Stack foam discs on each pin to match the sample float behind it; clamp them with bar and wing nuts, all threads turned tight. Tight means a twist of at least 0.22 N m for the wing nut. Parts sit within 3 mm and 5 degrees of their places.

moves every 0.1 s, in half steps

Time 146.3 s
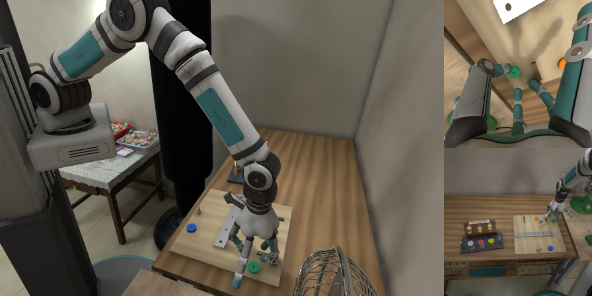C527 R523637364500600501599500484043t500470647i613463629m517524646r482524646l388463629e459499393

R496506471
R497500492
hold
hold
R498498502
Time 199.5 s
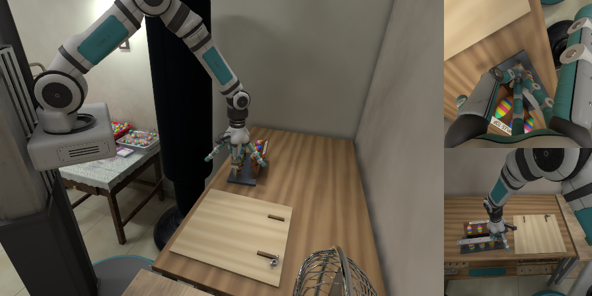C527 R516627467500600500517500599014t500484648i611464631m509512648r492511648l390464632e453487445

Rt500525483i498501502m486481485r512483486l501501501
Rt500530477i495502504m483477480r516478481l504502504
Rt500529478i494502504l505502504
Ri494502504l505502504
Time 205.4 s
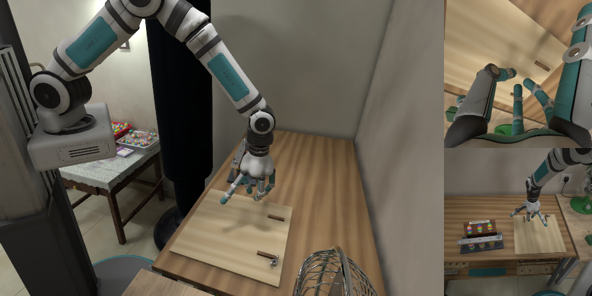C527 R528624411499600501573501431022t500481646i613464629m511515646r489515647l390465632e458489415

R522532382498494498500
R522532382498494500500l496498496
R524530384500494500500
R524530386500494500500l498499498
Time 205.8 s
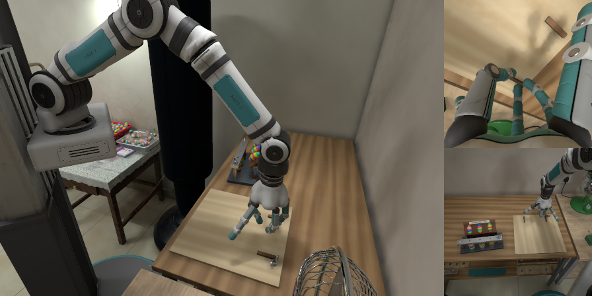C527 R534632382500600501576501435022t500481646i613464629m511515646r489515647l388463630e463499402

R517524405498496498500
R512518431498496498500
R505508460
hold
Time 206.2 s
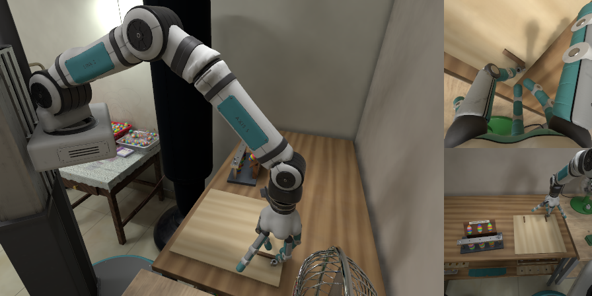C527 R537637366500600501578501437022t500481646i613464629m511515646r489516647l387463629e465508394

R498498500
hold
hold
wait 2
R498496502
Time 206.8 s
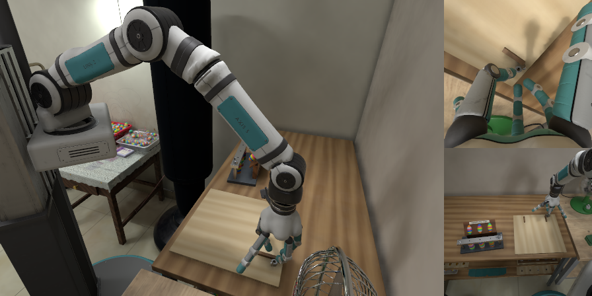C527 R537637366500600500578500437022t500481646i613464629m511515646r489516647l387463629e465508394

hold
hold
R498502502
R498518500500494500500
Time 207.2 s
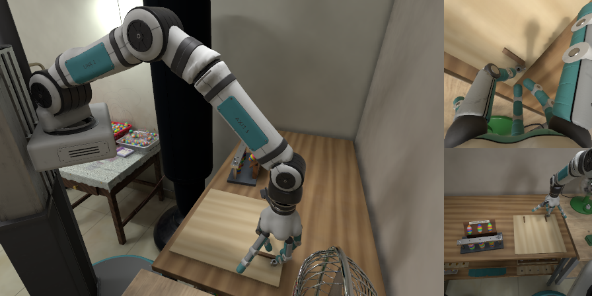C527 R537638366500600500578500438022t500481646i613464629m511515646r489516647l387463629e465508394

R498536498500490500500
R496540497500492500500
R496534499
R498520502
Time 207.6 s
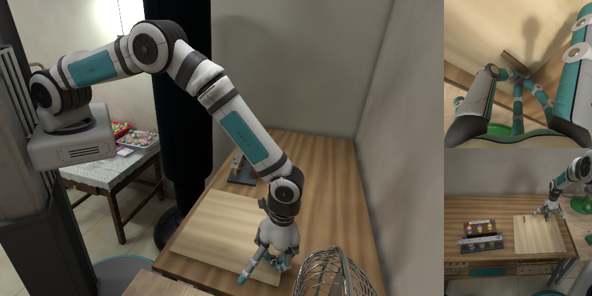C527 R537646365500600501581501442022t500481646i613464629m511515646r489516647l387463629e467514392

R498510502m500499500r501499500
Rt500504500m498496500r503496500
R498502500
Rm497496500r503496500
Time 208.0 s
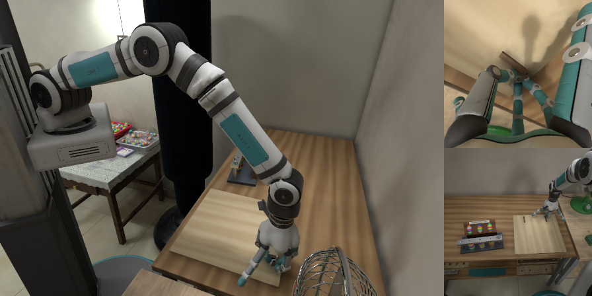C527 R537647365500600500581500441015t500484646i613464629m510512647r491512647l387463629e467515392

R498502502t500502500m497497500r503496500
Rt500504498m497497498r502498498l501501501
Rt500509495i496501503m496494496r504495496l504501504
Rt500512492i493502506m494491493r505493493l507502506
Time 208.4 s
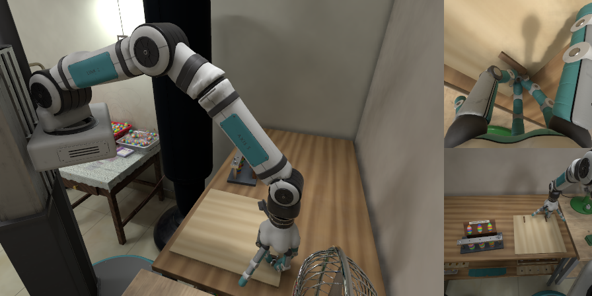C527 R538647365500600500581500442011t500485646i610464631m508511646r493510645l389464631e467515392

Rt500511493r505493495
R496496501t500511494i494502505l506502505
R495474503i494502505l506502505
R497448510500498500500t500509496i494502505m496492496r503495498l506502505
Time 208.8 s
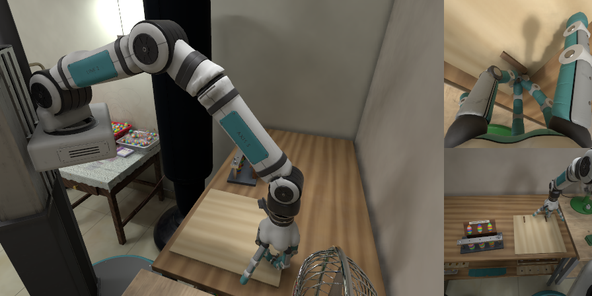C527 R537644366500600500581500442010t500486645i603466637m508512646r493509645l396466637e467514393

R496436542498492500500t500507497i494502504m497493497r502496499l506502504
R493442578500486500500i497501502r502496498l503501502
R493452608500482500500m497492496
R493462620500480500500t500509495i497501502m496491495r503495497l503501502
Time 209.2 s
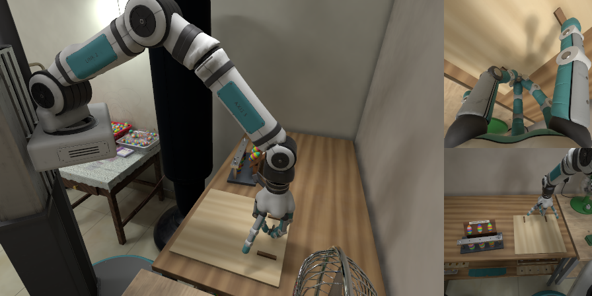C527 R536633384500600500587500451011t500485646i599468640m508511646r493509645l401467640e464502401

R493468626500478500500t500508496m496492496r502496498
R492468628502476500500t500509495m496492495
R492466628502476500500t500508496
R493466626500478500500t500509495m495491495r502495497
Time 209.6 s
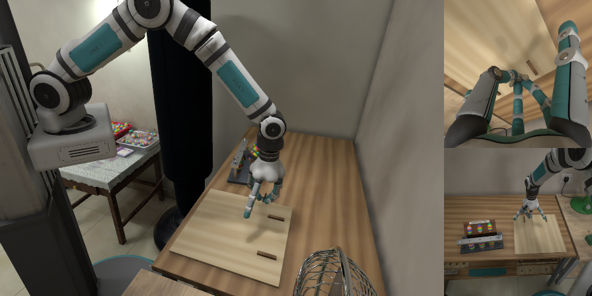C527 R535626411500600500594500467011t500485646i596469642m508511646r493509646l404468642e462494416

R491468626500478500500t500508496m496492496r502496498
R490468628502478500500
R493468626502478500500t500508495
R493468626502478502500t500509495m496492495
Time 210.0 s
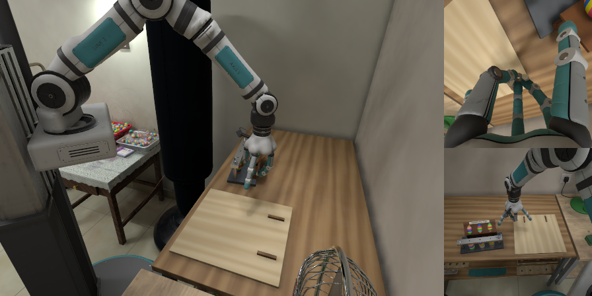C527 R534620439500600500599500483011t500486646i596469642m508511647r493509646l404468642e458489429

R493468626502476500500t500508495
R493470626500476500500r502496497
R493476626500478500500r501497498
R492482628502478500500
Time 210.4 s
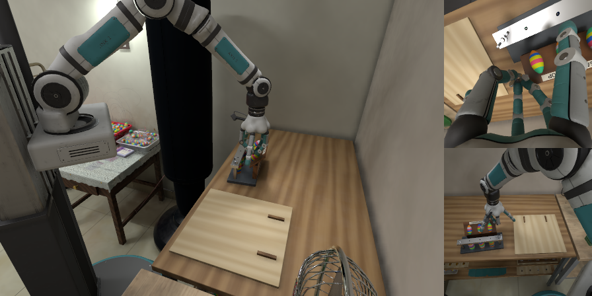C527 R532614467500600499600500500011t500486646i596469642m508511646r493509646l404468642e455488442

R492492628502478500500
R492500628502476500500
R492508628502476500500t500508496m497492495
R493516626502478500500m496491495r502496498
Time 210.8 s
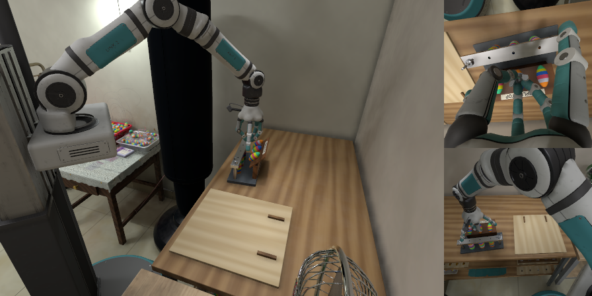C527 R531615496500600500598500518011t500486646i596469642m508511646r493510646l404468642e455494455

R493524622500478500500
R494526614500480500500t500510494m496490494
R494522588502484500500t500511494m495489494r503495497
R494516558502488498500t500512493m494489493
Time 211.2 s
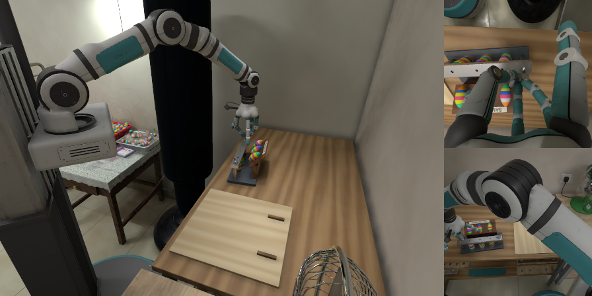C527 R530620518499600499595501531010t500486646i596469642m508511646r493509646l404468642e456507467

R496506526
R499500506t500508496m496492495r501497499
R500498498502500500500
Rm497491495
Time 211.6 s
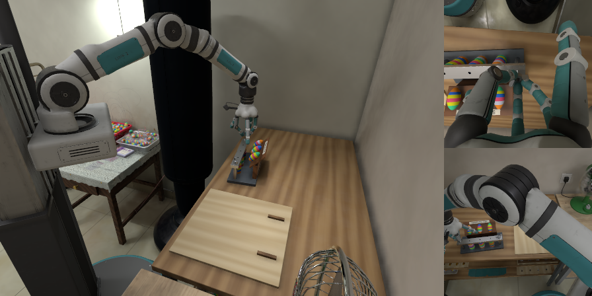C527 R530621521500600500595500533011t500486646i596469642m508511646r493510646l404468642e456509469

R501498496502498500500r501497498
R501500494500490500500
R501504494500482500500
R501508494500480500500
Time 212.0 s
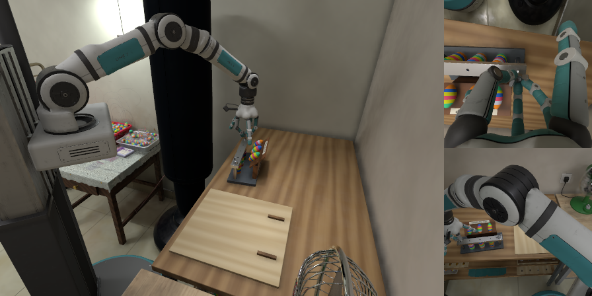C527 R530622520500600500591500541011t500485646i596469642m509511646r493510646l404468642e457510469

R501508494500486500500
R499508496
R498506498
R498506498
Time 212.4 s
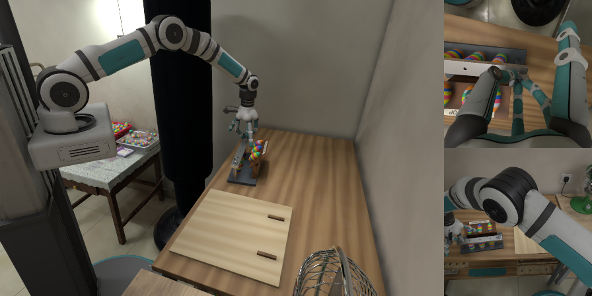C527 R530624520500600500589500545011t500485646i596469642m509511646r493510646l404468642e457511469

R498508498
R498508498
R500506498
R498504498
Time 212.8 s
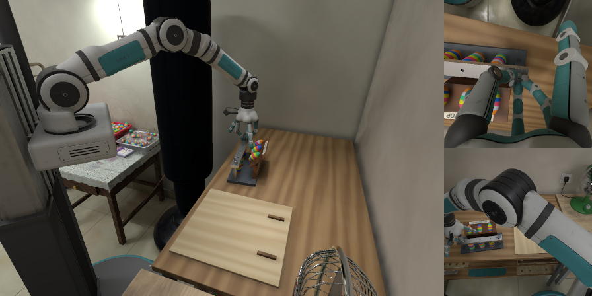C527 R530626520500600500589500545011t500485646i596469642m509511646r493510645l404468642e457512470

Rt500509495m496491495
Rt500510494m495490494r501496498
R498502498500498500500t500512493m495489493r502495497
Rm494489493
hold
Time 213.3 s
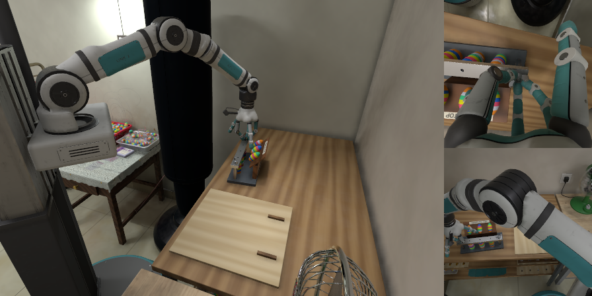C527 R530626520500600500589500546010t500486646i596469642m508511646r493509645l404468642e457512470

R498500498500504500500
R498500498500524500500
R498500498502544500500
R498500498502554500500
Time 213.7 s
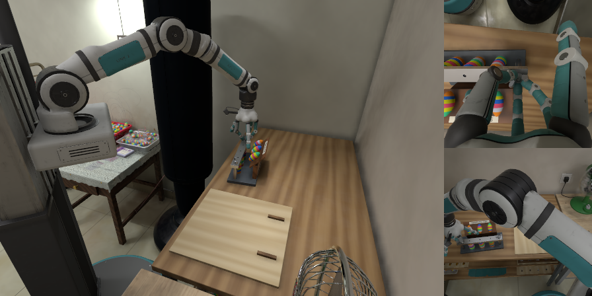C527 R530626520500600500594500535010t500486646i596469642m508511646r493509645l404468642e457512470

R498500498500554500500t500509495m496491495r502497498
R500500498500534500500t500503498m499497498r501499499
R500500500t500499500m500501500r499500500
Rm500501500r499500500
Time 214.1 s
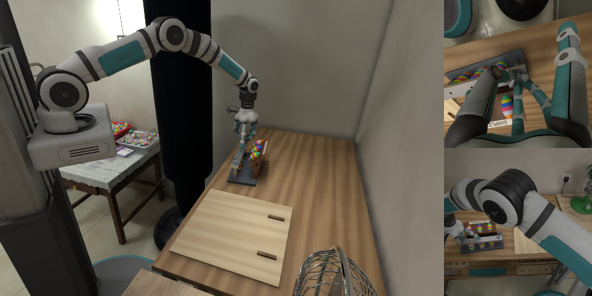C527 R530626520500600500600500506012t500484646i596469642m509511646r493510645l404468642e458512469

Rm500501500r499501500
R498500498t500500499m501501500r499501500
Rt500498499m502503500r498503500
Rt500493499i505498496m505506500r495507500l495498496
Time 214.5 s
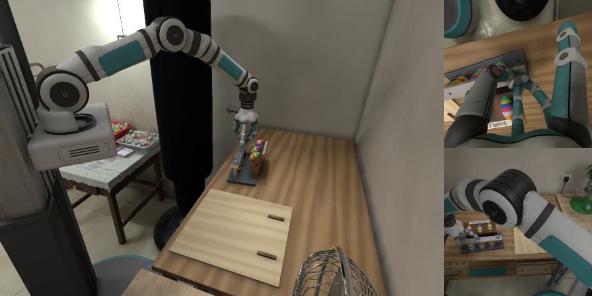C527 R530627520500600500600500506015t500483646i596469642m509513646r491511645l404468642e458512470

Rt500488501i509497493m506508501r493510501l491497494
Rt500492501i513496490l490497493
Ri512496491l490497492
Ri508497493l493498494
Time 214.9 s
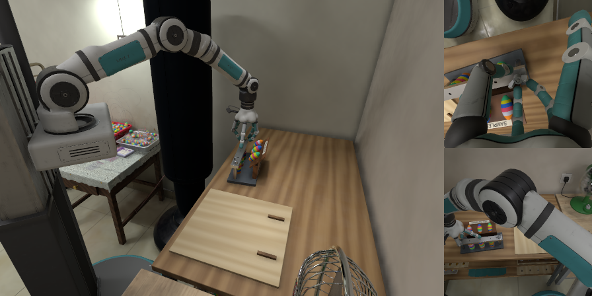C527 R530627520500600500600500506036t500473646i608465633m515520647r485520646l393465635e458512470

R500496500i504499496m501501500
R508488513i502499498l494498494
R519482527t500501500l496499496
R527488526i501500499
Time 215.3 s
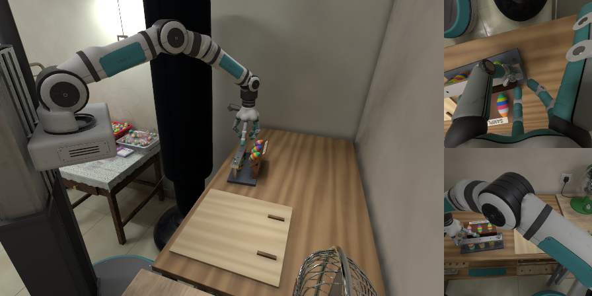C527 R532625523500600500600500506037t500473646i612463629m515521647r484521646l391465633e458515471

R532494517l496499496
R534498501l496499496
R534498489
R526498475
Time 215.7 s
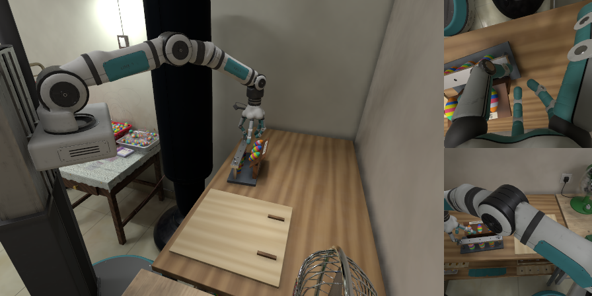C527 R539624525499600500600501506038t500471647i612464629m516521647r484521646l392465633e461524471

R517498466t500503499
R503496462t500504499
R489498462l496499496
R474500468
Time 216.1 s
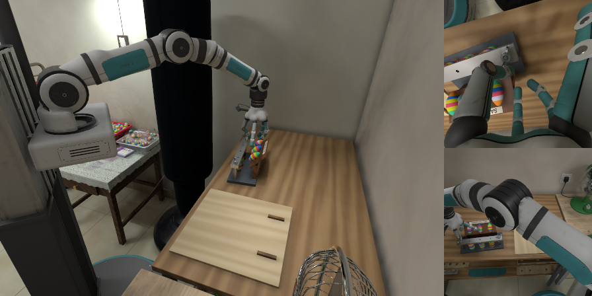C527 R541624518500600500600500505035t500476646i612464629m516521647r484521646l392465634e462519468

R465500479
R462498495500500500500t500497501
R464498509t500496502l496498496
R471498522t500495502
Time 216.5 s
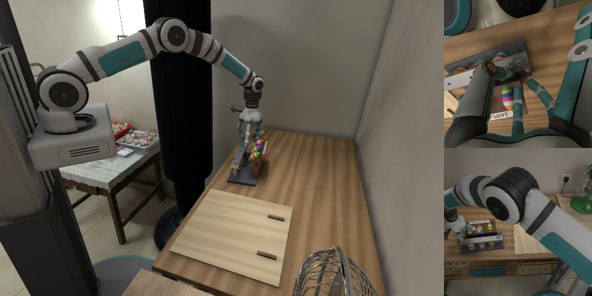C527 R534624517500600500600500505034t500478645i612464629m516521647r484521646l392465634e459512468

R482500530t500494502
R497498534t500495501
R510498534t500496501
R523498525l496499496
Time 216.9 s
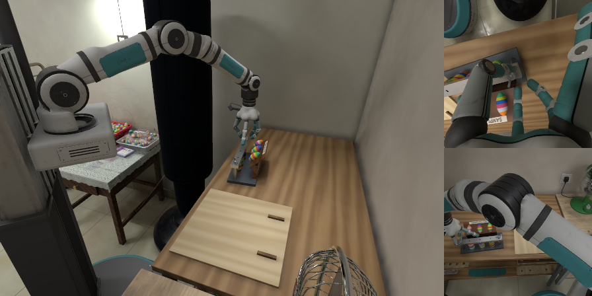C527 R532624524500600500600500506039t500471647i612464629m516521647r484521646l391464633e458516471

R531498512
R535498497t500502499
R534498485t500504499
R526498473t500505498
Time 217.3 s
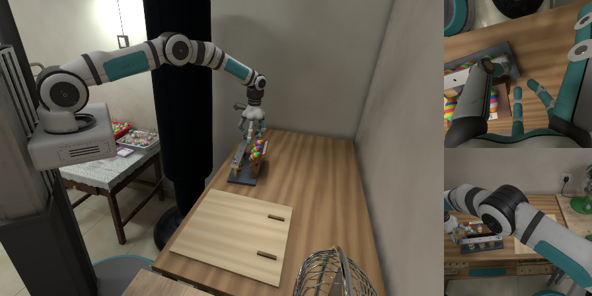C527 R539625525499600500600501505040t500468648i612464629m516521647r484521646l391465633e461524471

R515498464t500507498
R500496460t500506498
R487498460t500505499
R474498470
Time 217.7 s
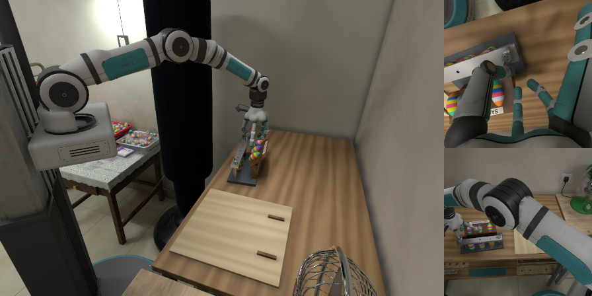C527 R540624518500600501600500505034t500477645i612464629m516521647r484521646l391465633e462519468

R464500483t500499501
R462500499t500496501
R464500511t500494502
R473498522t500493502
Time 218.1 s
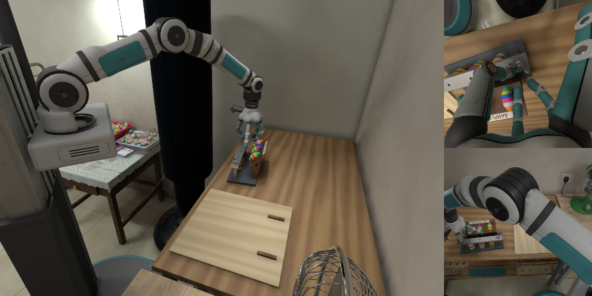C527 R533625517500600500600500505034t500478645i612464629m516521647r484521646l391465633e459512468

R484498530t500493502
R499498534t500495502
R514498532
R525498522
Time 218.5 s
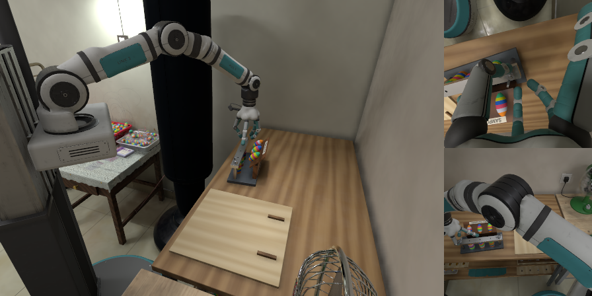C527 R533625524500600500600500506039t500470648i612464629m516521647r484521646l391465633e458516471

R533498511t500501500
R535498495t500503499
R533498482t500504499
R522498471t500505498
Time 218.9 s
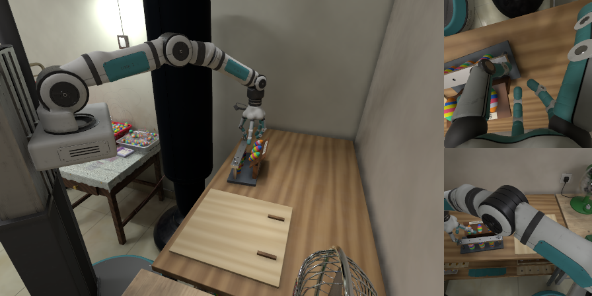C527 R540625524499600500600501505040t500469648i612464629m516521647r484521646l391465633e461524471

R511498463t500506498
R497496461t500506498
R485498462
R470498472
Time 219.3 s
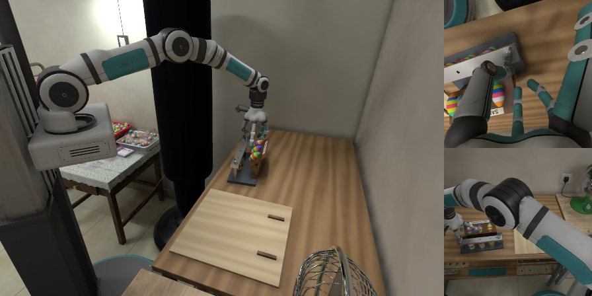C527 R540625518500600501600500505034t500477645i612464629m516521647r484521646l391465633e462519468

R462500485
R462500501t500496501
R466500513t500495502
R476498525t500494502
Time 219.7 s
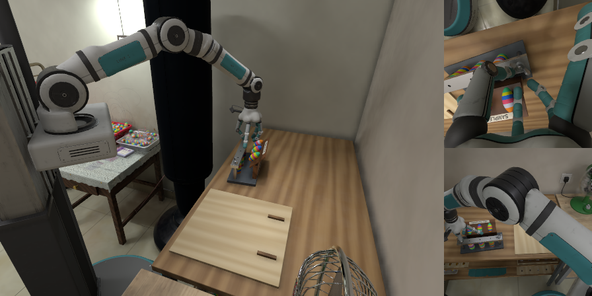C527 R533625517500600500600500505034t500477645i612464629m516521647r484521646l391465633e459512468

R487498533t500494502
R503498535
R516498530t500497501
R528498520
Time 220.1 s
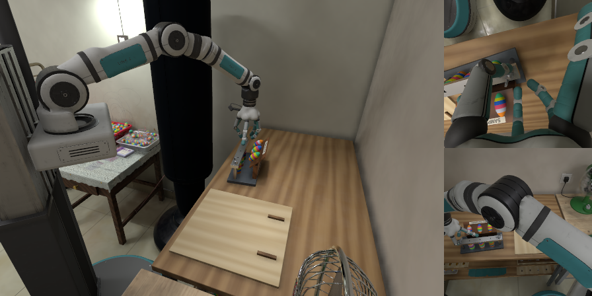C527 R533625524500600500600500506039t500470647i612464629m516521647r484521646l391465633e458517471

R533498507t500501500
R535498493t500503499
R531498480t500504499
R521498469t500505498
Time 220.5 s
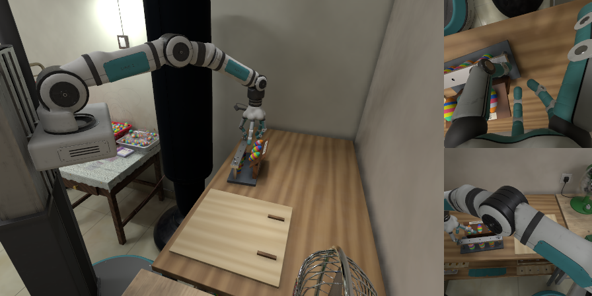C527 R540625524499600500600501505040t500469648i612464629m516521647r484521646l391465633e461525471

R509496461t500506498
R493496461t500506498
R481498463
R469500476
